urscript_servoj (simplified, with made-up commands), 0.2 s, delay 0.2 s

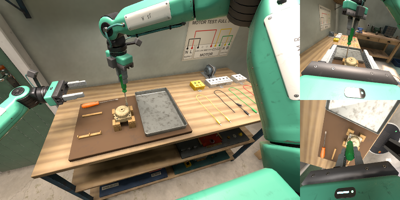R joints 128 11 -124 84 -50 73 113, 615 -24 277, 1 0 -100, -84 -54 -1, 21. L joints 52 48 -47 93 148 -58 104, 618 152 258, 0 -100 2, -100 0 0, 75. Torso joints 586. Base. Camera 136 -20 583, 71 -19 -68, -26 -97 0
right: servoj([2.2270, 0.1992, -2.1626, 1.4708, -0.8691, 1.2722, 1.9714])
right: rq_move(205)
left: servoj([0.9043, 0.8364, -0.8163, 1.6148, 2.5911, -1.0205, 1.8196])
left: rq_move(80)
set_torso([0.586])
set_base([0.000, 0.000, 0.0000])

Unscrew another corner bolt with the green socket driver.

right: servoj([2.2569, 0.1798, -2.2103, 1.4712, -0.8185, 1.2486, 2.2549])
right: rq_move(255)
